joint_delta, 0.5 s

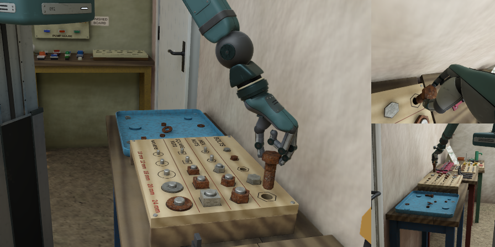R joints 8 74 67 6 9, 743 -75 175, -6 11 -99, 96 -26 -9, 19, tips 14 23 124, 15 69 125, 6 45 63. Torso joints 906. Base. Camera 817 -826 486, -32 89 -32, 93 36 5

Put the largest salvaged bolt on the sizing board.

R499531479486496485t501517496i502482495m500500500 B500500500
